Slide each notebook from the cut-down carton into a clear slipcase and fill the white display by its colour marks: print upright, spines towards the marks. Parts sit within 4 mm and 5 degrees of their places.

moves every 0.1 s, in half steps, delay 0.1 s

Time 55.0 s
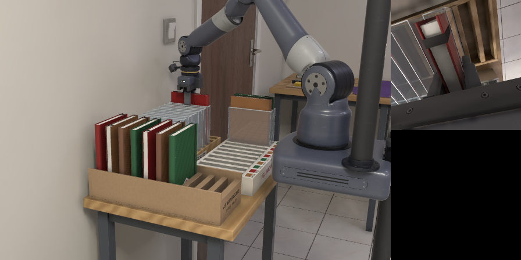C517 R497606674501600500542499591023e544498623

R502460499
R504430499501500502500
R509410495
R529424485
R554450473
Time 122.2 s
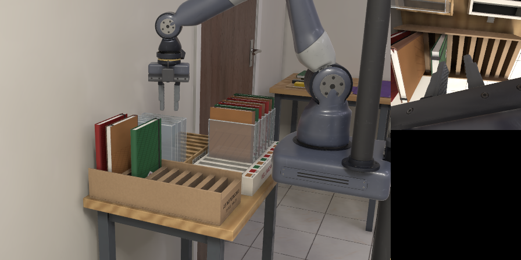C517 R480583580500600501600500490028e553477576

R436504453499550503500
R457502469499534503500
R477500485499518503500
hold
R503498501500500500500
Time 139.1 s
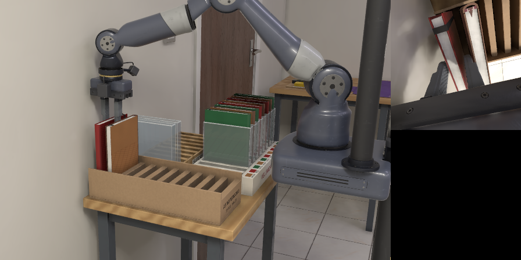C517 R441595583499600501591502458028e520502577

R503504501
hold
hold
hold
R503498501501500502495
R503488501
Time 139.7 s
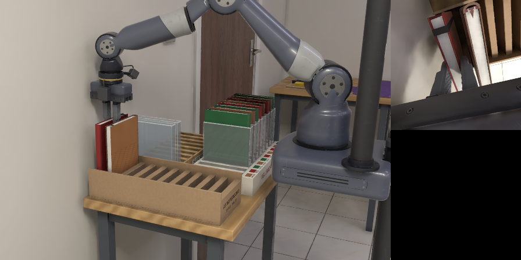C517 R441597583499600501591501458017e519503577

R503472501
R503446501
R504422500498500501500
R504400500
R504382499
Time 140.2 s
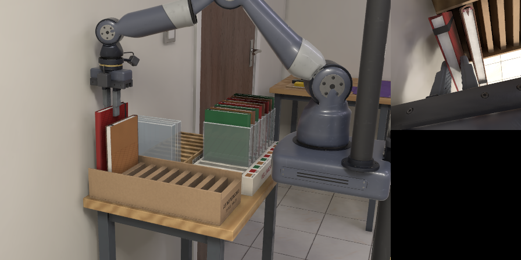C517 R441584583498600501591502458018e522500577

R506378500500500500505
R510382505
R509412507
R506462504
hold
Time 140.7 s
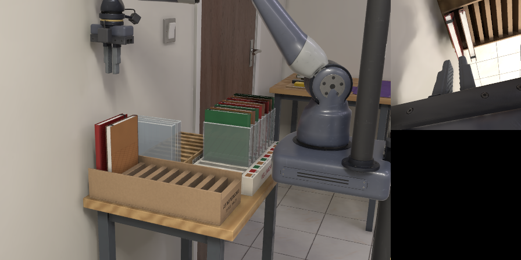C517 R443556583498600501591502458013e528494577

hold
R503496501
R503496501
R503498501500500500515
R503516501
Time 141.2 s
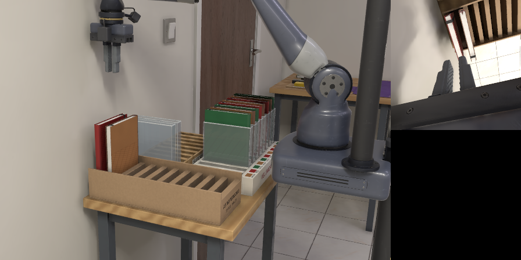C517 R443556583498600501591502458013e528494577

R502540499
R501574497
R501604497
R499606498
R500582500
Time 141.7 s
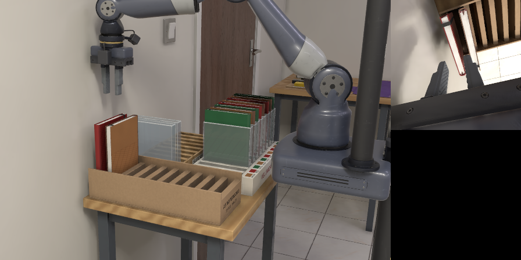C517 R442575583499600501591501458028e526496577

R502546499
R504518500
R503500501
hold
hold
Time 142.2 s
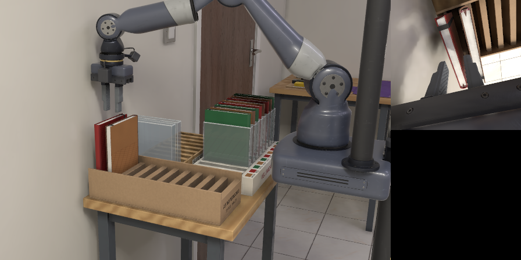C517 R442584582498600501591502458028e523499577

hold
hold
R504496500
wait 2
R503500501
R501514502
R499532503
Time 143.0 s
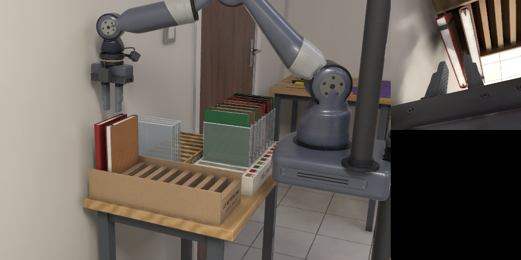C517 R442584582498600501591502458028e524498577

R501546502
R501550502
R501540502
R503526501
hold
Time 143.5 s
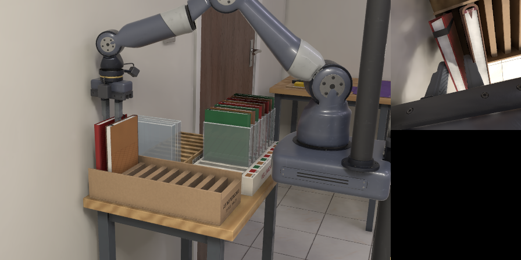C517 R441596583499600501591502458028e520502577

hold
R503498501
R503498501500500500484
hold
hold
hold
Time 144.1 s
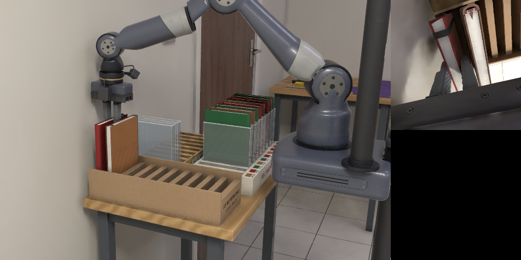C517 R441596583499600501591502458017e520503578

hold
R503498501500500500494
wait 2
R503482501
R503462501
R503442501501500502500
R504430500
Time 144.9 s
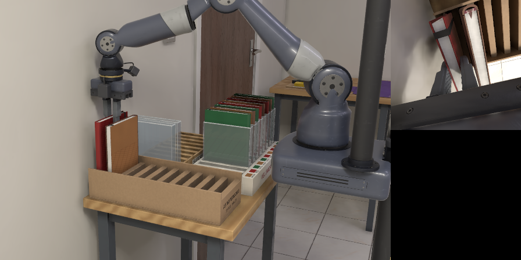C517 R441593583499600501591501458017e521502577

R504420499
R504412499
R504394500
R505380502
R512370510
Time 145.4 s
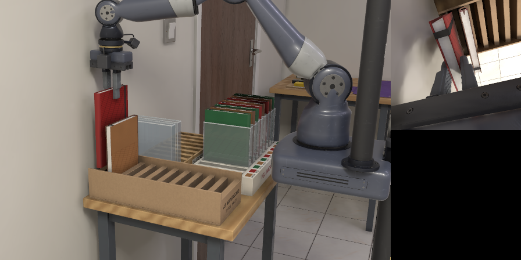C517 R442571582499600501591501458017e526496577

R521378518
R526390524500496500500
R529412526500490500500
R528448530501476502500
R528476536501458502500
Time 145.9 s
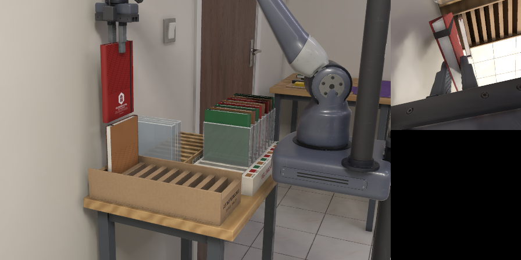C517 R447541587499600501592501461017e532491579

R532492541500444500500
R536496546499436498500
R538498550499432498500
R538498550500432500500
R538498550502430499500
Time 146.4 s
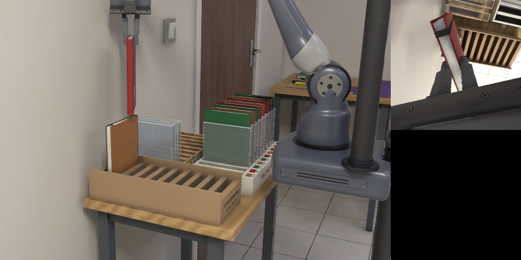C517 R455538598499600500599501512017e539485583

R537496548502432499500
R537500548500432500500
R536506546500434500500
R538520546500438500500
R537532542501446497500
